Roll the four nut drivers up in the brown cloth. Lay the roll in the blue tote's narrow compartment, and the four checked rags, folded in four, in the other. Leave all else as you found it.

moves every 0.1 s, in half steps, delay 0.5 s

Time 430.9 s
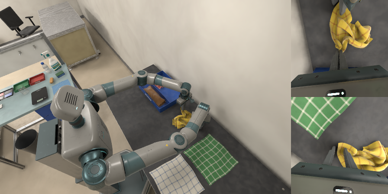C549 R568784399499600501406498535035e514701334 L545773437500600500422500437003e464694464

R496500496
R496502496
R497504497
R496506499
R496506499
R496508499
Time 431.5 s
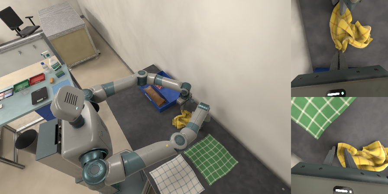C549 R568784399499600501406498535035e515701333 L545773437500600500422500437003e464694464

R496506499
hold
R497504497
R496504499501500499495
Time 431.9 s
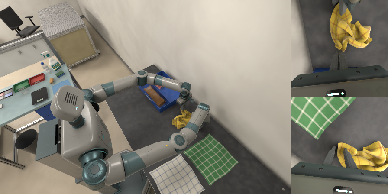C549 R568784399498600501406498535035e514701334 L545773437500600500422500437003e464694464

hold
R494504497500500497495
R493502499
R493504499500500500495
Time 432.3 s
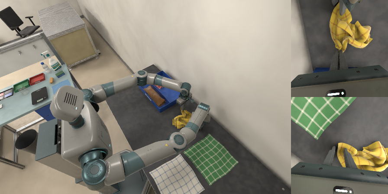C549 R568784399498600501406498535035e514701335 L545773437500600500422500437003e464694464

R490504498500500500500
R490502498500500500496
R489502500
R490504498500500500496
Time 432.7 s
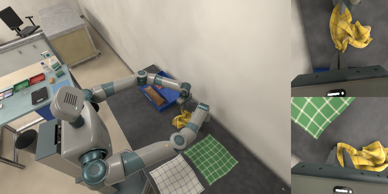C549 R567784399499600501406499535025e514701334 L545773437500600500422500437003e464694464

R489504500
R489504500500500500496
R487504501
R487504501500500500496
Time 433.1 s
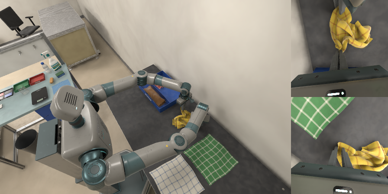C549 R567784399499600501406499535017e514701333 L545773437500600500422500437003e464694464

R484504501
R483506500 L497498500
R483506500
R486506500
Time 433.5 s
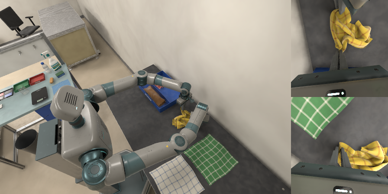C549 R566784400499600501406499535011e515702333 L545773437500600500422500437003e464694464

R492502497501500501495
R492504497
hold
hold
